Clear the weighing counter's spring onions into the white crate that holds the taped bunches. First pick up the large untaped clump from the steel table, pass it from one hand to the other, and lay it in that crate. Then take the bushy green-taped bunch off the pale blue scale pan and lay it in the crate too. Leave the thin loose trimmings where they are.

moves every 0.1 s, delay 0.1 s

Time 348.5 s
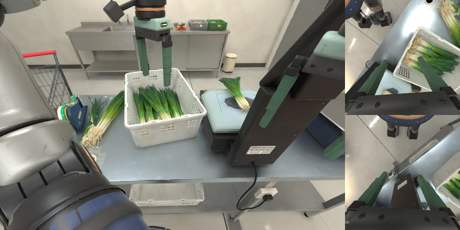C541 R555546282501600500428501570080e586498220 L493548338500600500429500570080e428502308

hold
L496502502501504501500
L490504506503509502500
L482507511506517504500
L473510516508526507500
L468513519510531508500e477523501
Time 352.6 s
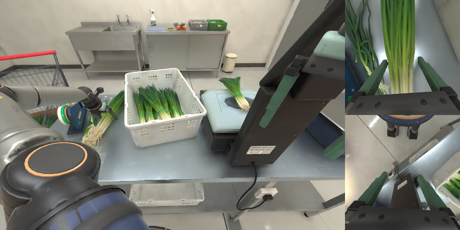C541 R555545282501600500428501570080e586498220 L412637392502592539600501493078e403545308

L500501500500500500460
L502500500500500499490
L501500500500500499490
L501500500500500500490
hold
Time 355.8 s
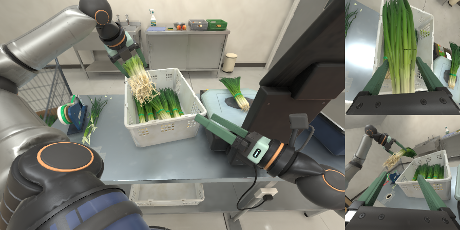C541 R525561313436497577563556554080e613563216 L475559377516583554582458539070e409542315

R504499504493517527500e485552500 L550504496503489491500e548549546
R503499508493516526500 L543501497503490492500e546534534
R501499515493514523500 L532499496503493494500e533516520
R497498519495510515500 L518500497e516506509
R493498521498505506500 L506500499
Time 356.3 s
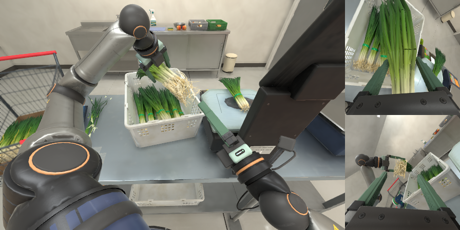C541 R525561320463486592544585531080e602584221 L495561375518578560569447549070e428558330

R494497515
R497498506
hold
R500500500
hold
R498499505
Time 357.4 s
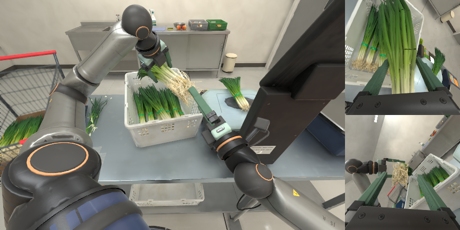C541 R519558333464486592543585530080e593582234 L495561375518578559570447549070e428558330

R489496524
R490497520500501500460
R493497513500501500460
R497498505500500500460
R500500501500500500460
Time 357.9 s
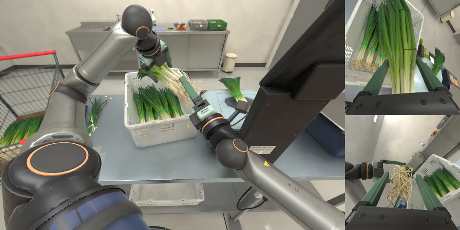C541 R514556344465485592544585530061e586580241 L495561375518578559570447549070e428557330

R500500499500500500460
R500500499500500500460
R500500500500500499461 L500499500501499500500
hold
R500501500499500500500
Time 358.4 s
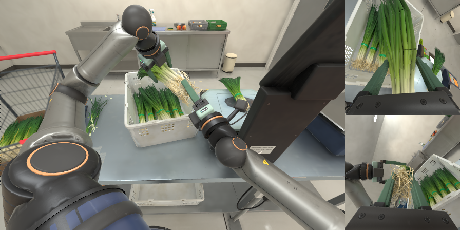C541 R514556344464485592544584530034e586579241 L495561375518578560569447549070e428558330

hold
hold
R500499499503498502500
R500498499506496504500
R499497499505496504500
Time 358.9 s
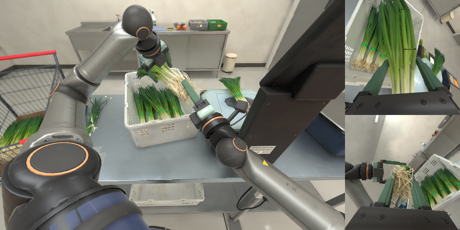C541 R515557344462482591541585534034e585583239 L495561375517578560569447549070e429558331

hold
hold
L501502500499501499510
hold
L500501500500500500500
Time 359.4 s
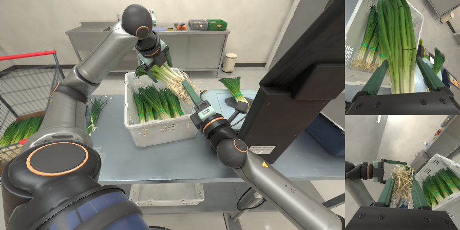C541 R514556344460480590539585536034e585584239 L495561375518578560569447549080e429558330

hold
L500499499
L498493494e499496500
L497485488500501500500e498490500
L495474484501504503500e503485503
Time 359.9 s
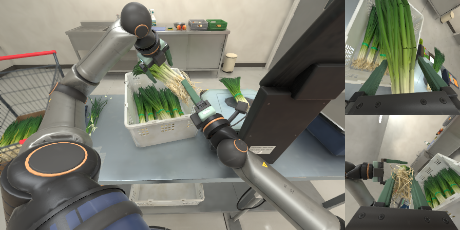C541 R514556344461480590539585536034e585584239 L494558373518578560570447548080e428555330

R500499500501500500500 L495470485502509508500e506483505
R501501508501499497500e498503499 L498478501504516515500e505483503
R501504516500498494500e499488508 L501490519506522520500e502487501
R501507524499498492500e500477513 L501496527507524522500e504493502
R501507529499497490500 L503497528508524522500
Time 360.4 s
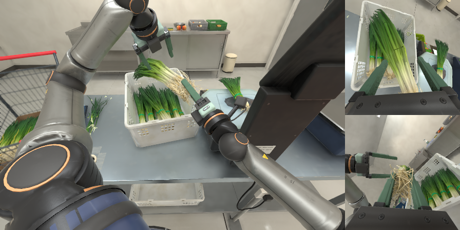C541 R515558351457486589546581535034e585577243 L493548376515578561593468518080e431548332

R501508530498496489500 L503497526508523521500
R502508530498497489500 L503497523507521519500
R502509529498497489500 L502497517505515514500
R502509529499497489500 L501498511504510509500
R502507525499498491500 L501499506502505504500
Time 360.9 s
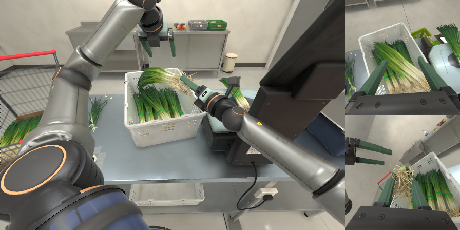C541 R516563367449502586562571535034e578561252 L495547387512575565599498484080e434547334

R501505518499499494500
R501502509500500497500
L500500499500500500500
R500499500
hold
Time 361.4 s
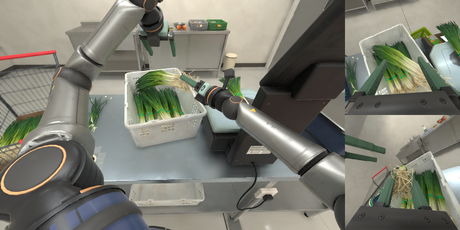C541 R517565372448507585566567534034e572557254 L495547388512575565598499482080e434547334

R500500500
R500504499e500511499 L500504499e499505499
R500511499e500518499 L500513499e498512499
R500519500e499524499 L500521500e497517499
R500521500e499525500 L500522501e497518499
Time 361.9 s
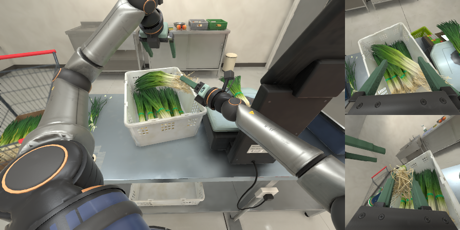C541 R517567372449507585566567534034e572559254 L494549388512575565598499483080e434548333

R500517500e500521500 L500518500e499517500
R500517500e500521500 L500517499e500519500
R500520500e500524500 L500520500e501522500
R499519500e500523500 L500519500e502522501
R499512500e501516500 L500513500e503517502
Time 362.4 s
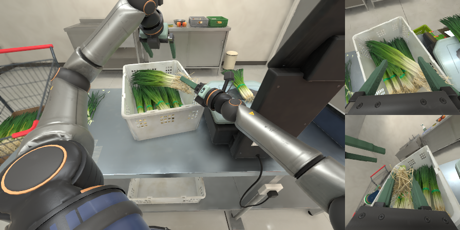C541 R516566372448506585566567535034e572559254 L494548388512575565598499482080e434547333

Re501505499
hold
hold
hold
hold
